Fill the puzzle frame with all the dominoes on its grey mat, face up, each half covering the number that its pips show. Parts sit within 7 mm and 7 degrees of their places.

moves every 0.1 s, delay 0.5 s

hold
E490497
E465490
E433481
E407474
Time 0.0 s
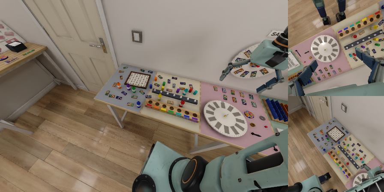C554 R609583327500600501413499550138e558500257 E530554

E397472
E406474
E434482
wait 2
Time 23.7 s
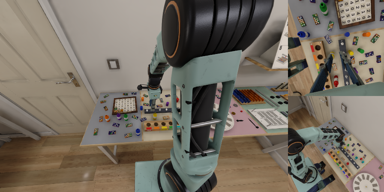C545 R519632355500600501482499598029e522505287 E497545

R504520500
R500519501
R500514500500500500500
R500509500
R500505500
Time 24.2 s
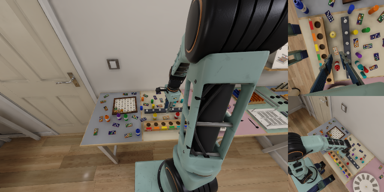C545 R541635352500600501481499598029e527506289 E497545

hold
hold
hold
hold
hold
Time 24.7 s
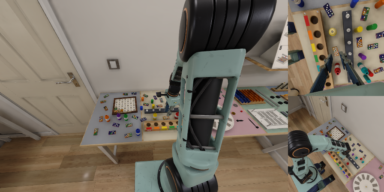C545 R542642352500600501481499598029e526508295 E497545

R499506500
R499514499
R500521499
R500524500
R500521500
R499516500
R500509500
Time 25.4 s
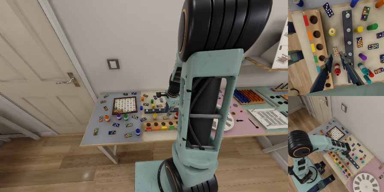C545 R542645352500600501481499598029e526509297 E497545

R500505500
hold
hold
R500500500500500500492
hold
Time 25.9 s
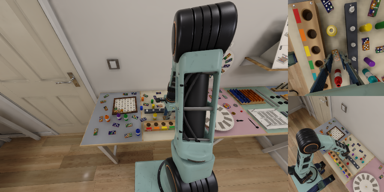C545 R542655352501600500481500598029e526513305 E497545

hold
hold
hold
R500500500500500500497
hold
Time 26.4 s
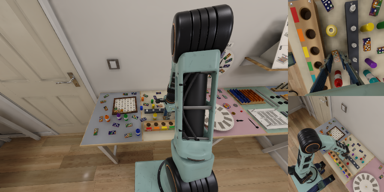C545 R542656352501600501481499598027e526513305 E497545

hold
R500493500
R500485500
R500475500
R500468500
R500465500
R499465501
R491472502
R481481504
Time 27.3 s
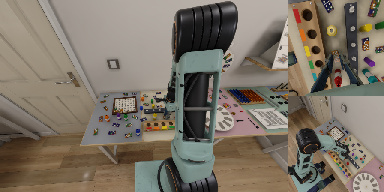C545 R542651352501600501481499598023e526510300 E497545

R465490508500501500500
R453498511
R445501512500501500500
R441501512500502500500
R439500513500502500500
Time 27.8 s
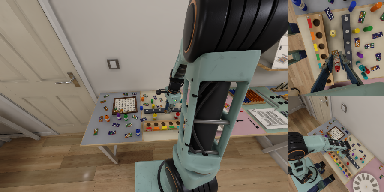C545 R539634352500600501481499598023e526505288 E497545

R440500513
R442501513500501501500
R441504512500502501500
R441513512
R443522512501501501500
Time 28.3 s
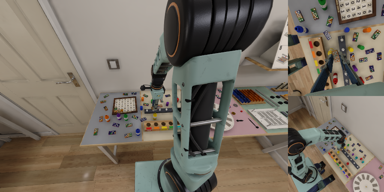C545 R511633358501600501484499599023e516508291 E497545

R450528511501501501500
R460530509500501501500
R475525505500501501500
R489517503
R497510501
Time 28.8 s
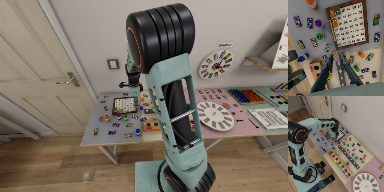C545 R478637365501600500486500599023e500516299 E497545

R500505501
hold
hold
hold
hold
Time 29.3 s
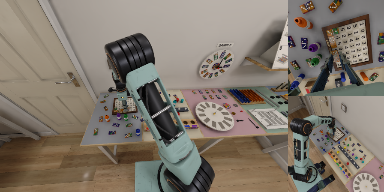C545 R463649368501600500487500599023e491525305 E497545

hold
R500502500
R499505500500501500500
R499506500
R499505500
R500504500
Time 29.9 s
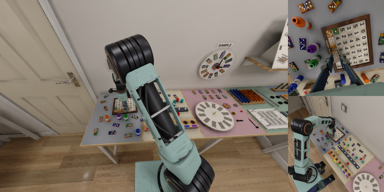C545 R463650368500600500487500599023e491525306 E497545

R500503500
R499502499
hold
R499500498
R499500499500500500506
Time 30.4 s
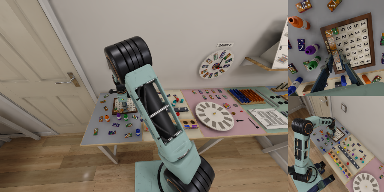C545 R463652368500600500488500599023e490526307 E497545

hold
hold
hold
hold
hold
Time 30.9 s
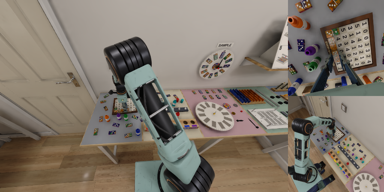C545 R462653367500600500488500599024e490527307 E497545

R501493500
R501485500
R500476500
R500470500
R501469498
R502472493500499500500
R503480480500498500500
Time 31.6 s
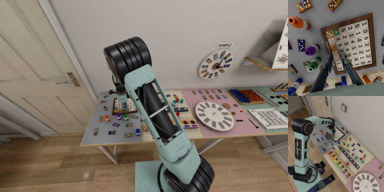C545 R462652367500600500488500599029e490526306 E497545

R506490467500498500500
R509496455500497499500
R511499447500496499500
R511500443500496500500
R511501444499496500500
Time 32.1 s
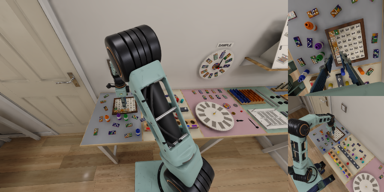C545 R463637366500600501488499599029e495519300 E497545

R511509445499496499500
R509518451499497499500
R507525462499497500500
R505527475
R502523488
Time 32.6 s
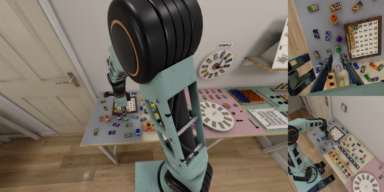C545 R468635341500600502482498598029e504508284 E497545

R500517496
R500510499
R500505500
hold
hold
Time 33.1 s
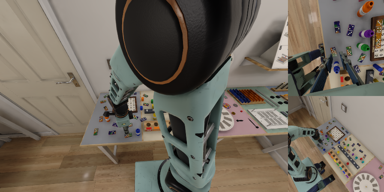C545 R473646317500600501476499597029e506506277 E497545

hold
hold
hold
R501505500500499500500
R501510500
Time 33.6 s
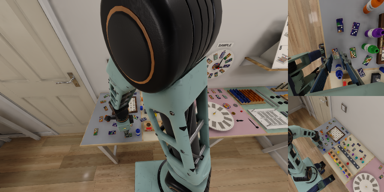C545 R473650317500600501476499597029e504507279 E497545

R500513499
R500511499
R500508500
R500504500
R500502500
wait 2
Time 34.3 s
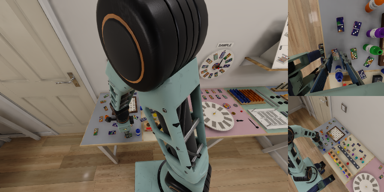C545 R473654316500600501476499597029e501509282 E497545

R500500500500500500492
hold
hold
R500500500500500500497
hold
